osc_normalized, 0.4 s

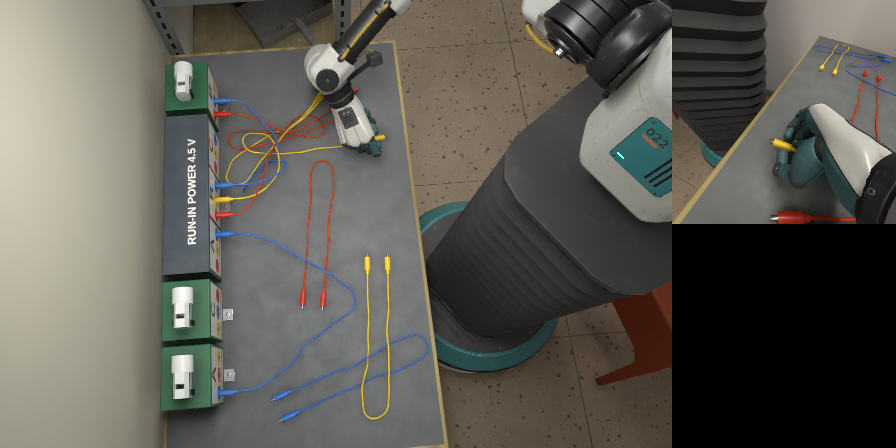R 137 -401 0, -40 23 -88, 49 87 0, 8, tips 17 31 106, 18 64 108, 6 43 74, -10 40 66, -21 39 60. Base. Camera 548 -57 1094, -18 -22 -96, -77 64 0

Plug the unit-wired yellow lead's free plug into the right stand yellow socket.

[-0.002, 0.001, -0.029, -0.005, 0.009, 0.001, 0.83, 0.000, 0.000, 0.000, 0.000, 0.000, 0.000, 0.000, 0.000, 0.000, 0.000, 0.000, 0.000, 0.000, 0.000, 0.000, 0.000, 0.000, 0.000]
